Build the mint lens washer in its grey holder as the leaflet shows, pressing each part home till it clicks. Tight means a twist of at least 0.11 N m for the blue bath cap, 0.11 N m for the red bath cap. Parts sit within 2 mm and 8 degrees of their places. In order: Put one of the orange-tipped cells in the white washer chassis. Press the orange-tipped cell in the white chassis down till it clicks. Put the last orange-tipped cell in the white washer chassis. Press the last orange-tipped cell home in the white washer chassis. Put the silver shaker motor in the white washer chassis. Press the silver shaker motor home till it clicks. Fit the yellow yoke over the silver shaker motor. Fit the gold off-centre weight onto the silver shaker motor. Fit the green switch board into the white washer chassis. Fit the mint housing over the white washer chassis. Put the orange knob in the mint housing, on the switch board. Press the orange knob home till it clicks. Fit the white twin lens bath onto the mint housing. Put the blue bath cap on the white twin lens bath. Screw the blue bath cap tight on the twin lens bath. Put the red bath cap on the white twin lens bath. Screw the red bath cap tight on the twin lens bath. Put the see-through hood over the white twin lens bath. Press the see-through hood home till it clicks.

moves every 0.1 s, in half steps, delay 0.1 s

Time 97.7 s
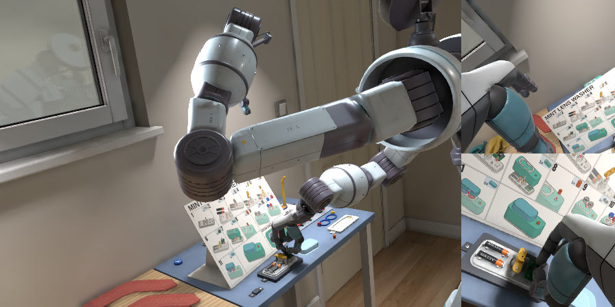C514 R520679581495600498432498573000t524543633i527570635m509556579e627636639 L487548563500600500573500432119t522514652i530370654m506370654e474560458

R500504503
R500504500
hold
hold
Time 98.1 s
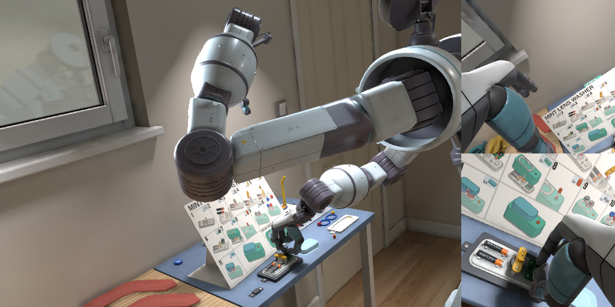C514 R519680581495600498432498573000t524543633i527570635m509556579e627636639 L487548564500600500573500432119t522514652i530370654m506370654e474560458

R500502500
hold
hold
R500504500t500507496i501493496
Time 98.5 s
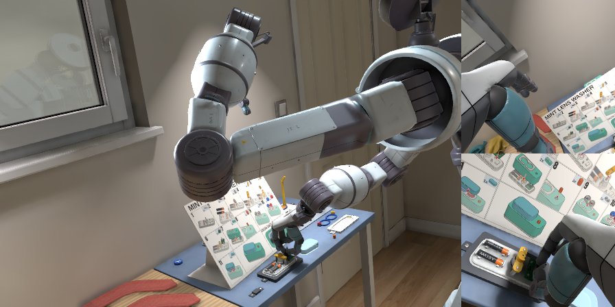C514 R519680581495600498432498573000t524543633i527570635m509556579e627636639 L487548563500600500573500432119t522514652i530370654m506370654e474560458

R500508500t501509495i502491495
R501512498
R501516498t501510496
R501520498
